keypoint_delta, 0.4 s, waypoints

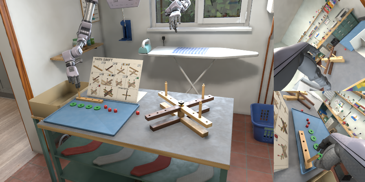R -464 572 1446, 0 100 -1, 37 -1 -93, 30, tips 15 24 124, 22 69 125, 5 69 125, -11 40 66, -27 38 59. L 246 255 1595, 7 91 -42, 38 36 85, 96, tips 15 12 123, 26 -105 124, 5 -106 125, -16 -106 122, -40 -102 103. Base. Camera 691, -3 41 91, 100 7 0

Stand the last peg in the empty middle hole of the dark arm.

R500539500500500500500500500t500500500i500500500r500500500l500500499 L500500500 B500500500
